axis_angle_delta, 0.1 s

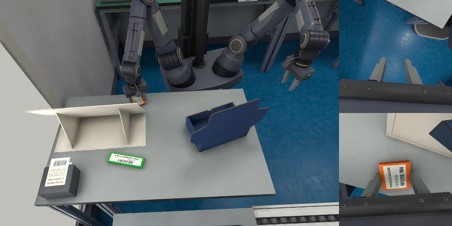R 197 -422 14, 0 0 -100, 19 -98 0, 59. L 436 232 176, 0 -1 -100, -100 -8 0, 39. Base. Camera 946 -422 891, -58 13 -81, 26 96 -4

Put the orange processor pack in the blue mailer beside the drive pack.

right position: 0.0 0.0 0.0; rotation: 0.93 0.02 -0.36 0.1; gripper: 5.6
left position: 0.0 0.0 0.0; gripper: 3.7
base: 0.0 0.0 0.0
